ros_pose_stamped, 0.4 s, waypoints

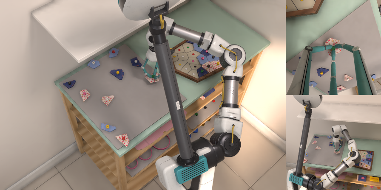R 686 -125 61, 0 1 -100, -62 78 1, 10, tips 0 -11 199, 10 5 199, -11 6 199. Base. Camera -278 423 1445, 52 -26 -81, -45 -89 0
pose: {position: {x: 0.6864, y: -0.1254, z: 0.0611}, orientation: {x: -0.329, y: 0.944, z: 0.006, w: 0.002}}
gripper: {position: 0.0104}
thumb: {thumb_x: 0.0000, thumb_y: -0.0112, thumb_z: 0.1991}
index: {index_x: 0.0099, index_y: 0.0052, index_z: 0.1994}
middle: {middle_x: -0.0107, middle_y: 0.0063, middle_z: 0.1994}
base: {forward: 0.0000, left: 0.0000, turn_left: 0.000}

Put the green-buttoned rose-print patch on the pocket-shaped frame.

pose: {position: {x: 0.7463, y: -0.2583, z: 0.0602}, orientation: {x: -0.625, y: 0.781, z: 0.001, w: -0.001}}
gripper: {position: 0.0000}
thumb: {thumb_x: 0.0000, thumb_y: -0.0053, thumb_z: 0.1972}
index: {index_x: 0.0018, index_y: 0.0010, index_z: 0.1963}
middle: {middle_x: -0.0013, middle_y: 0.0010, middle_z: 0.1964}
base: {forward: 0.0000, left: 0.0003, turn_left: 0.000}
